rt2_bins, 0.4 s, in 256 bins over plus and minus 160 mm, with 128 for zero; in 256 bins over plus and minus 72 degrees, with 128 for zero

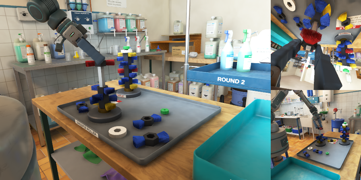R 594 113 232, 42 -54 -73, 79 61 0, 45. Camera 15 -298 303, 87 40 -28, 41 -91 -4

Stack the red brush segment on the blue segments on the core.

0 128 128 80 128 128 129 156
